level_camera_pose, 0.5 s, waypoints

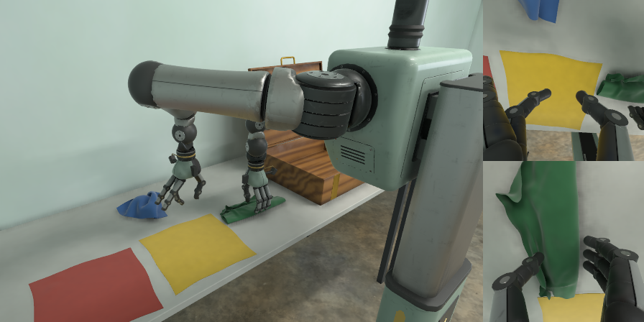R 60 648 1066, 0 100 -1, 60 -1 -80, 63, tips 0 -41 145, 23 40 147, 0 39 146, -23 40 147. L -168 559 949, 1 100 0, 77 -1 64, 39, tips 0 29 145, 23 -102 129, 0 -27 147, -23 -102 129. Base. Camera 684, 1 41 91, 100 -2 0
R515662517500600499560499420063t500500500i500500500m500500500r500500500 L458640487501600500577499564039t500500500i500500500m500500500r500500500 B500500500

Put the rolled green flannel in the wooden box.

R515664516500600499560500420058t500501500i500498500m500498500r500498500 Lt500499500
